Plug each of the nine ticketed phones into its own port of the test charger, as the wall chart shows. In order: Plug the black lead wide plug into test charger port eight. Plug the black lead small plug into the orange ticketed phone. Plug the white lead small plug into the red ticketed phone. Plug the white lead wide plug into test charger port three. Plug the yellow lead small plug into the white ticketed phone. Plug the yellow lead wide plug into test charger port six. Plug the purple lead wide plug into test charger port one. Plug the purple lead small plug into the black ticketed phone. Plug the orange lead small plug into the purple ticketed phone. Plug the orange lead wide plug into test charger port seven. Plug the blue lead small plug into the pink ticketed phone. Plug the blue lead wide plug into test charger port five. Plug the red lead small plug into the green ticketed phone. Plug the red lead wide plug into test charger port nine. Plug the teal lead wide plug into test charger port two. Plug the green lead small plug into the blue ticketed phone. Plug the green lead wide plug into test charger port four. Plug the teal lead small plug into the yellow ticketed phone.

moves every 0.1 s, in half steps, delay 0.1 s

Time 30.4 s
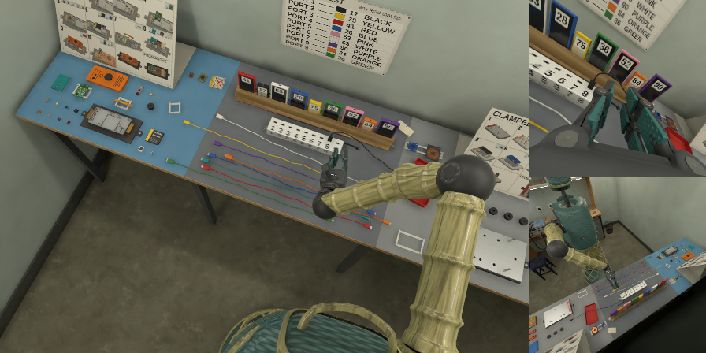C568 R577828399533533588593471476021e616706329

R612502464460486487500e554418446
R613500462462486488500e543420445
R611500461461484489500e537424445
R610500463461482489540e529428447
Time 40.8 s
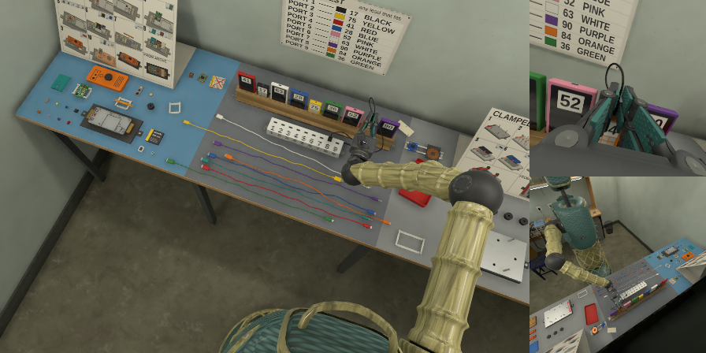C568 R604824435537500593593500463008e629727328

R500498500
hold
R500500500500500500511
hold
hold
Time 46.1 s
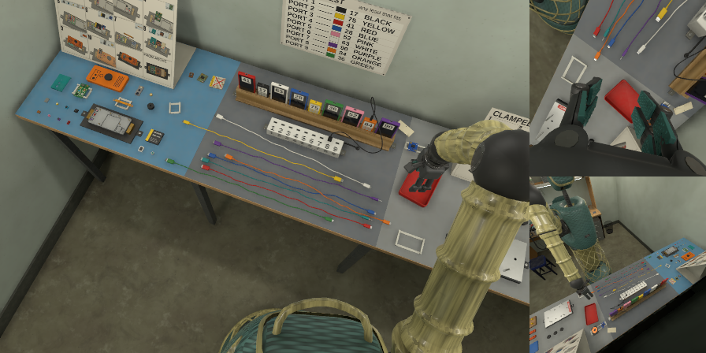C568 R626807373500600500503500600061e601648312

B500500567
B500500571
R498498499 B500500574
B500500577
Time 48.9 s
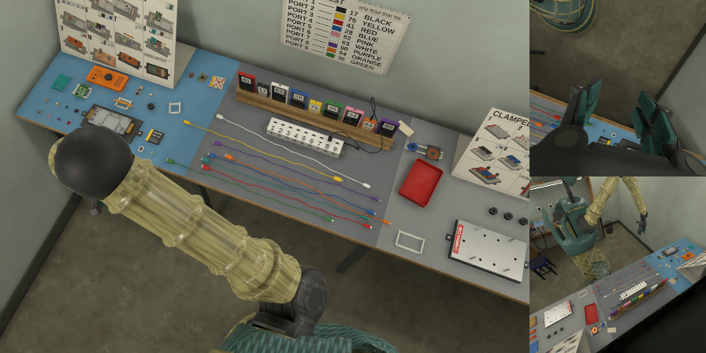C568 R384807351500600500402500522061e437648314

B502500501
R503498499 B508500499
B515500499
B522500500
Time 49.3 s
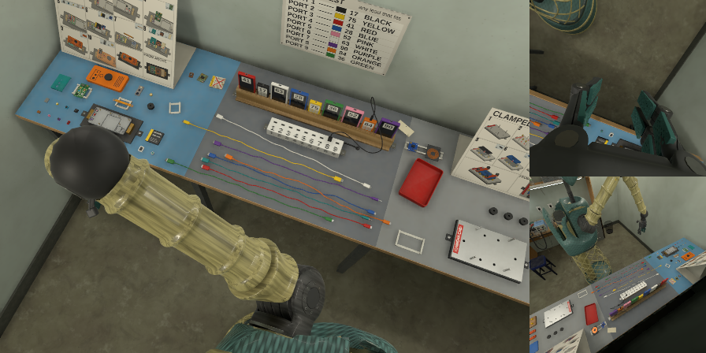C568 R382807351500600500402500521061e435647314

B529500500
B535500499
B541500499
B546500499
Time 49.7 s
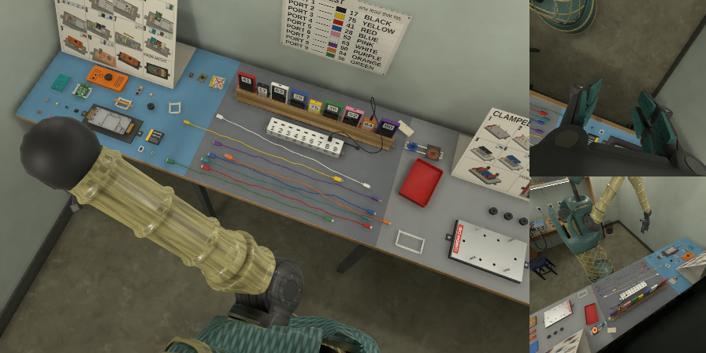C568 R368807356500600500402500521061e423647318

R497502501 B551500500
B556500500
B559500499
B561500499
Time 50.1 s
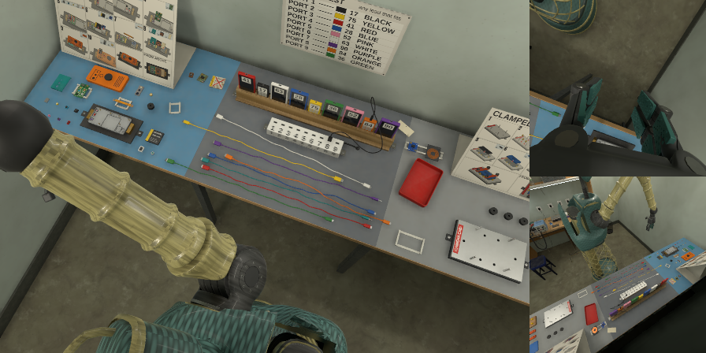C568 R346807364500600500402500521061e402647325

B563500500
B565500500
B565500500
B564500500
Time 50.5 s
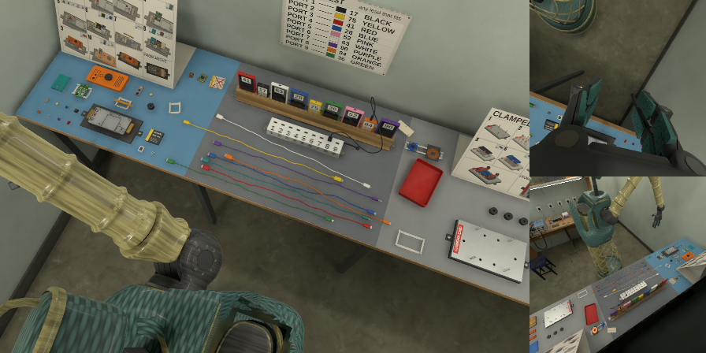C568 R320807373500600500402500522061e376647335

B562500499
B559500499
B556500500
B553500500
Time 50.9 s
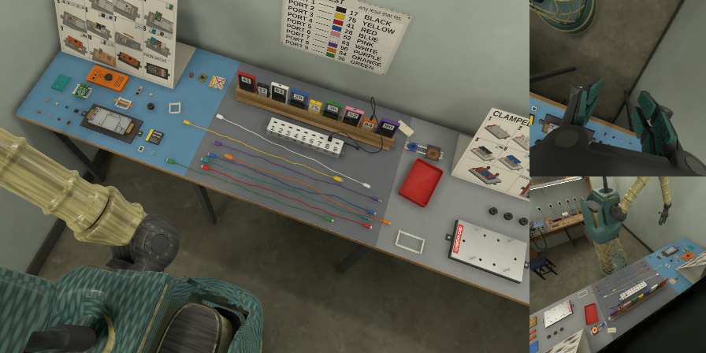C568 R295807383500600500402500522061e350647344

B549500500
B543500500
B537500500
B531500500
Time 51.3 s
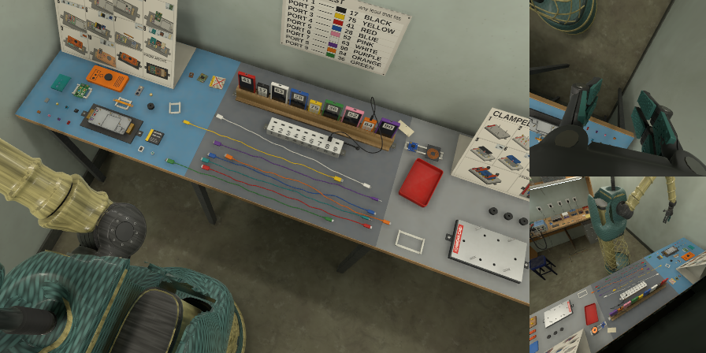C568 R275807389500600500402500522061e330647351

B524500499
B517500500
B510500500
hold
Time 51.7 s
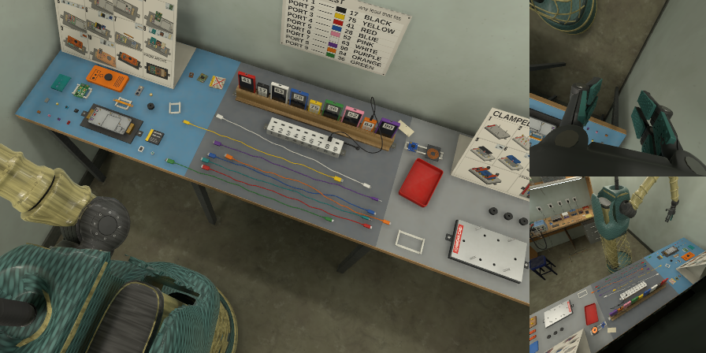C568 R266807393500600500402500522061e319647355

B501500496
B500500490
B499500484
B499500478
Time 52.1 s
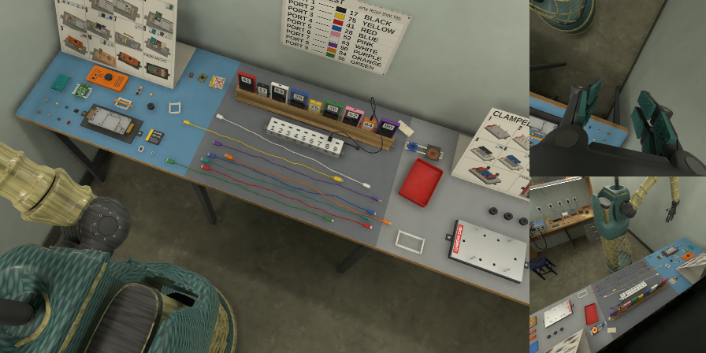C568 R269807395500600500403500524061e320647356

B500500472
R502498501 B500500467
B500500461
R502500501 B500500455
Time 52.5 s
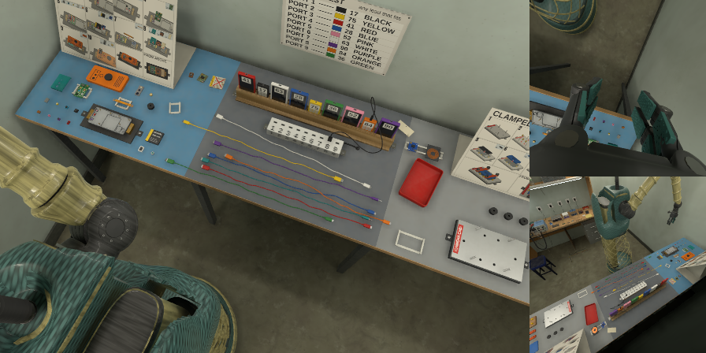C568 R280807405500600500405500531061e328647362

B500500450
B500500446
B500500441
B500500437
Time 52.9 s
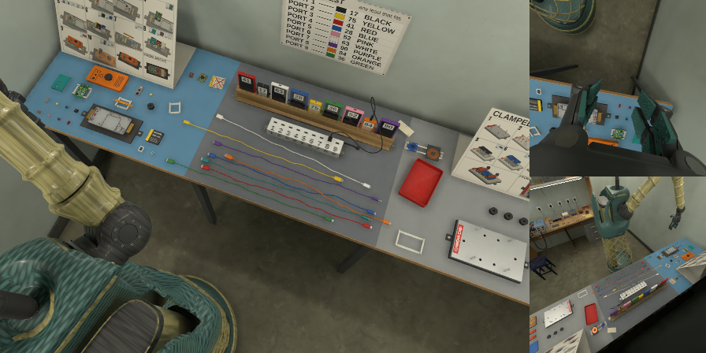C568 R308807424500600500412500547061e345647372

R503498499 B500500433
R503498499500502500500 B500500429
B500500426
B500500424
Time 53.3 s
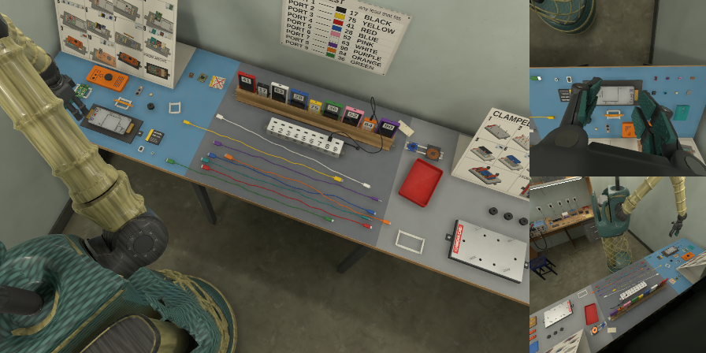C568 R340807438500600500422500563061e370647381

R500500500 B500500421
B500500419
B500500418
B500500417
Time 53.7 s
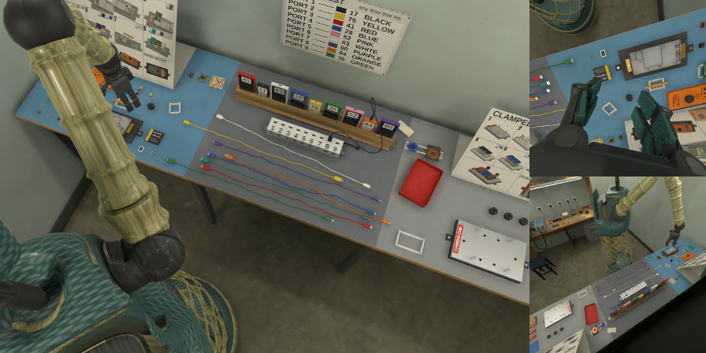C568 R392807448500600500443500582061e401647384

B500500416
B500500416
B500500417
B500500418
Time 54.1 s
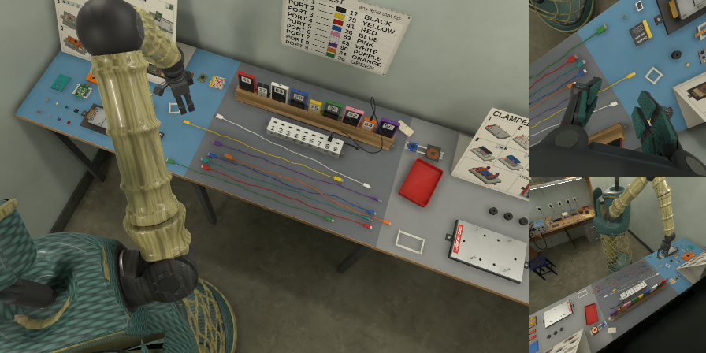C568 R441807443500600500465500594061e434647380

B500500419
B500500420
B500500422
B500500425
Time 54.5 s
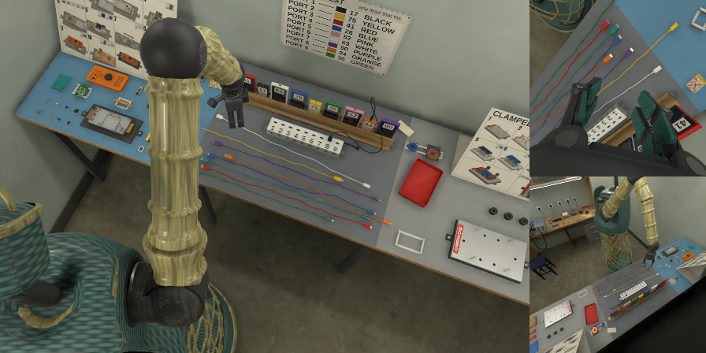C568 R486807427500600500490500599061e464647367

B500500428
B500500431
B500500435
B500500439
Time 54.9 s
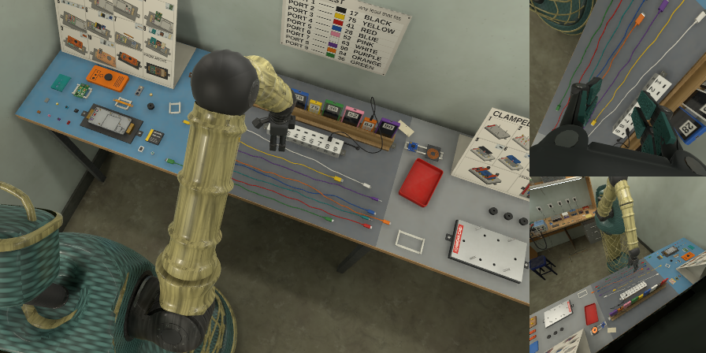C568 R521807404500600500512500599061e487647350

R497500501 B500500443
B500500448
R497498501 B500500453
B500500459
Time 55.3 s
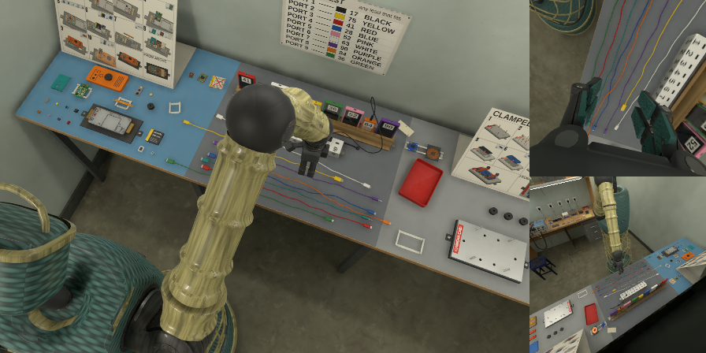C568 R544807382500600500528500596061e502648333

B500500464
R497500501 B500500469
B500500475
B500500481
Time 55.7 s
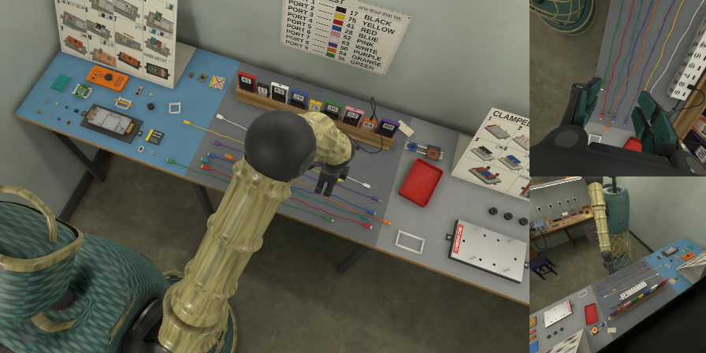C568 R556807365500600500539500592061e510647321

R499500502 B500500487
R498500504500498500500 B500500494
hold
hold
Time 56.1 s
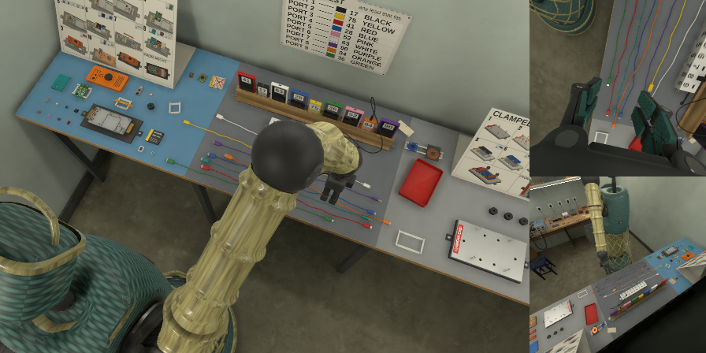C568 R560807361500600500541500591061e513648316

hold
hold
R508506506
R520512514
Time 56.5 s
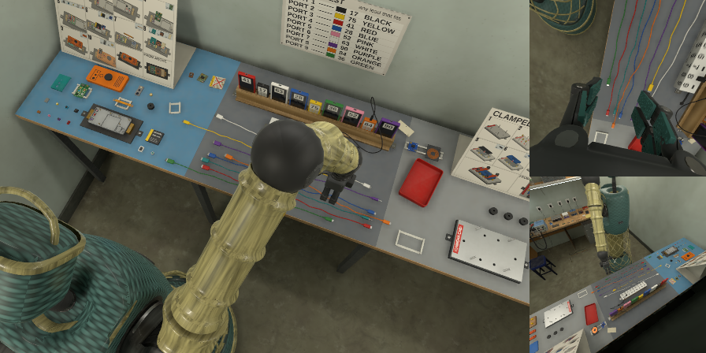C568 R560807361500600500541500591061e513648317

R539524524
R558534536
R570544544
R577548547
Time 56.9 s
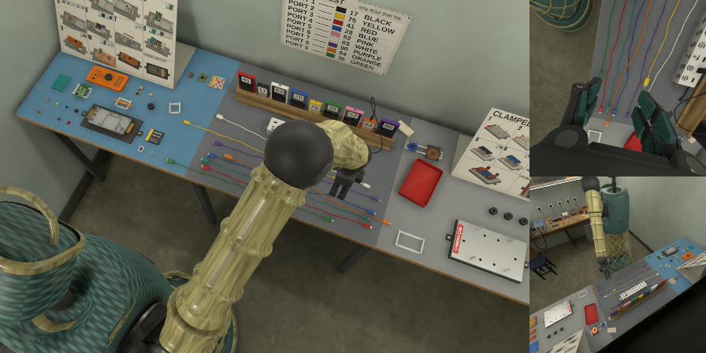C568 R570813367500600499541501591061e518655321

R577550547
R575552546
R570560544
R565566539503502499500
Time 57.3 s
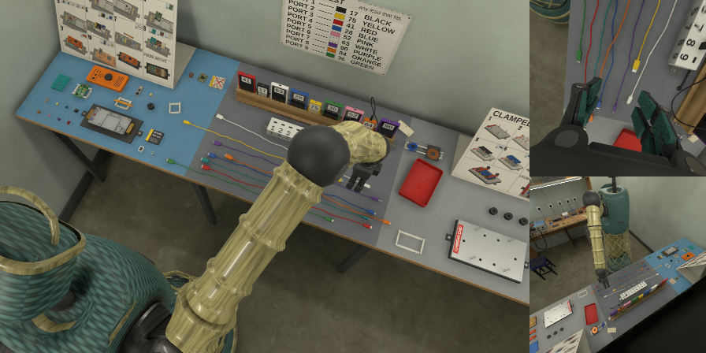C568 R587825378499600499541501591061e529671328

R555568534
R542562528
R528546521
R516528513
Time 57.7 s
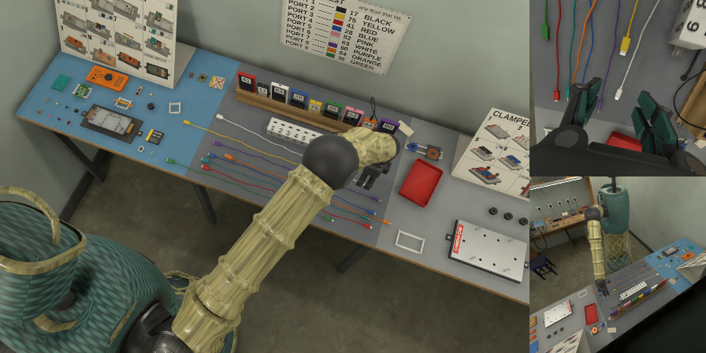C568 R599839385499600499541501591061e537690333

R505510507
hold
hold
hold
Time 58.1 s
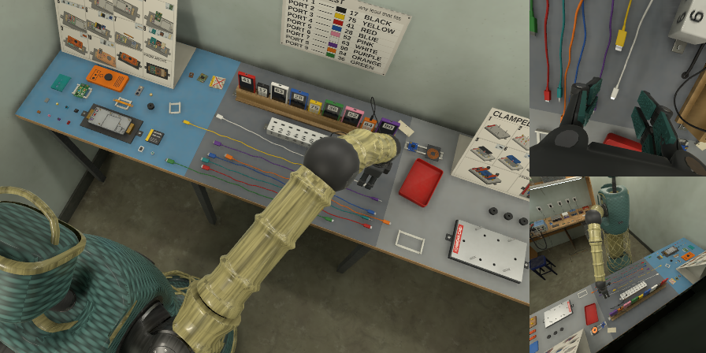C568 R600842386500600500542500591061e539694334

R500500500
hold
R500504500500500500461
R498512499500502500500
R498526499500506500500
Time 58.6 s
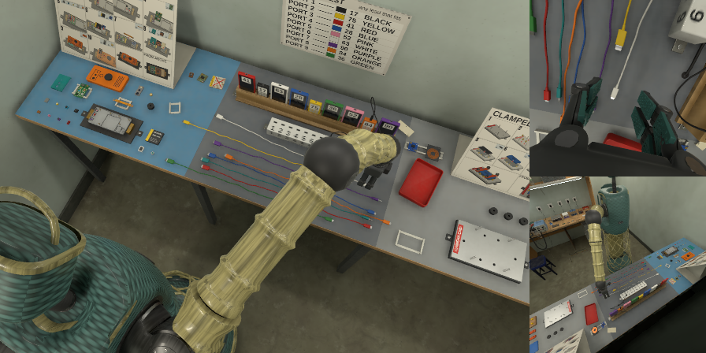C568 R600842386500600500541500591058e539695334

R497538501500508500500
R496546500500508500500
R499546497500506500500
R499540497501504498500
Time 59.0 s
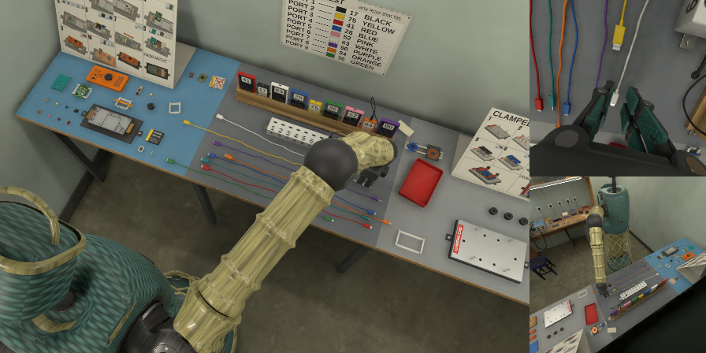C568 R600850386500600500546500589022e539701336

R500532500501502498500
R497524501
R497514501
R497506501
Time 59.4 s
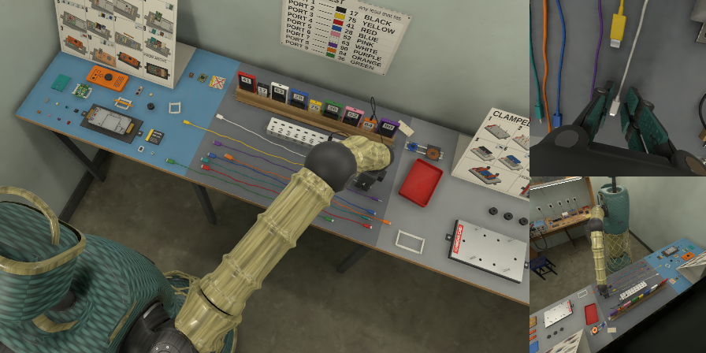C568 R600858386500600500548500588022e540707337

hold
hold
R497506501500500500490
R497504501500500500490
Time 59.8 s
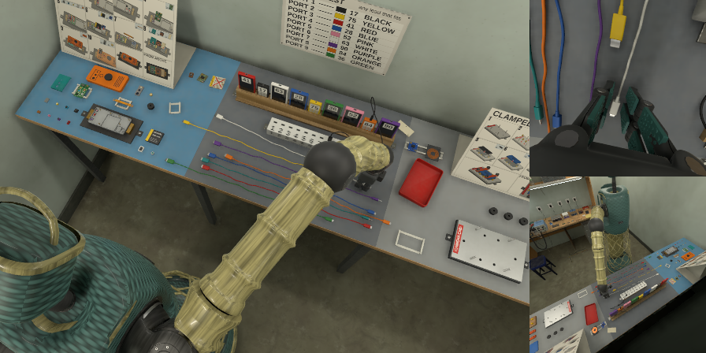C568 R600858386500600500548500588022e540707338

R497504501500500500490
R500502500500500500487
hold
hold
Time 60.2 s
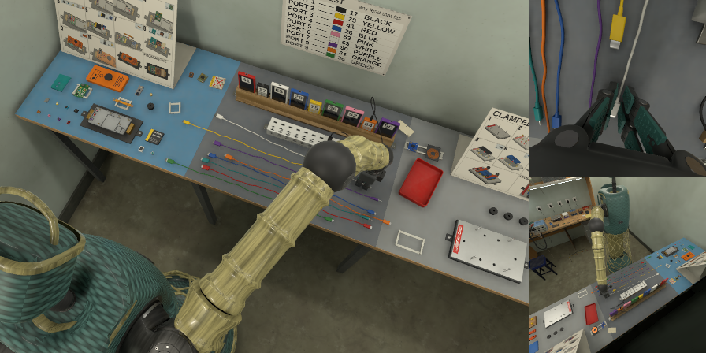C568 R599858386500600500548500588012e540707338

R501502498e511502492
Re511502492
hold
hold
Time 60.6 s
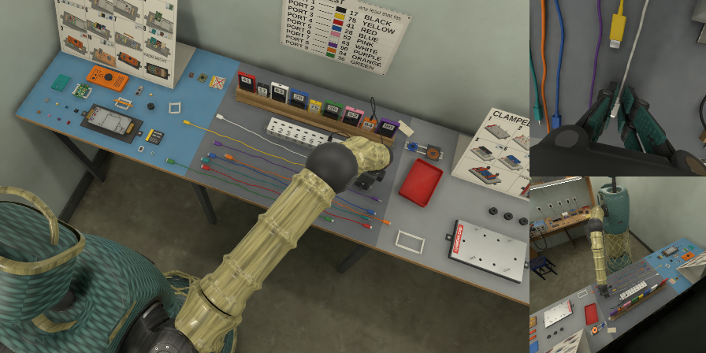C568 R599858386500600500548500588011e541707337

R501494498
R498482499502502501500
R491460500505504498500
R481438502509508496500
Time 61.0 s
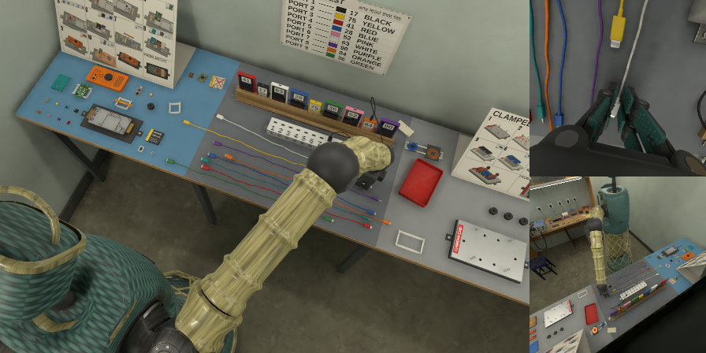C568 R599855385500600501549499587011e541705336

R466418505516516495500
R456408507521522495500
R447412507522522496500
R437424513524522496500
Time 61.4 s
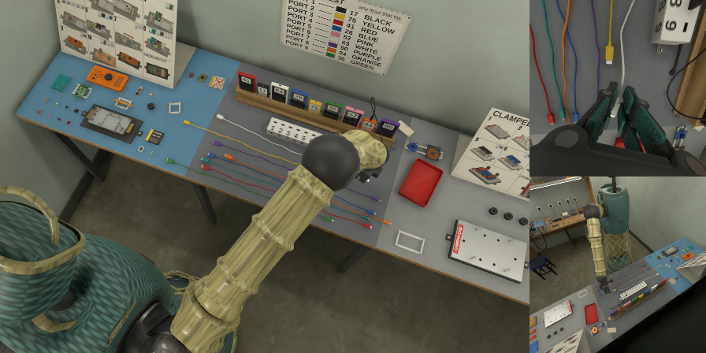C568 R592837387506599514559485579011e537686331

R423442524526524497500
R410458533528522498500
R402470536526522497500
R398474539525522499500
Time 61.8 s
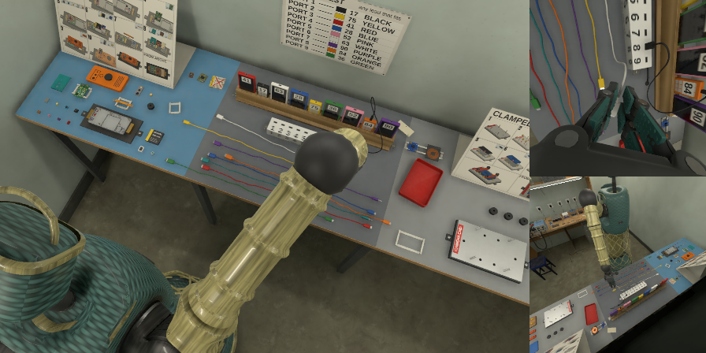C568 R574826392513594532571469563011e532669323

R394476541527520500500
R396474542529520501500
R396476542530518504500e523500476
R394476543529518505500e526510484
